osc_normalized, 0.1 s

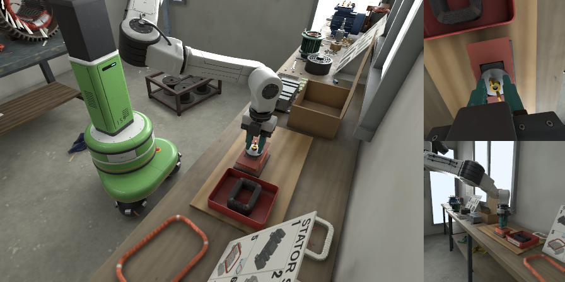R 817 -189 90, 0 0 -100, -100 1 0, 30. Base. Camera 968 -795 636, -34 67 -65, 88 47 1

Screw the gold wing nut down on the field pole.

[0.000, 0.000, 0.000, 0.000, 0.000, 0.000, -0.02, 0.000, 0.000, 0.000]
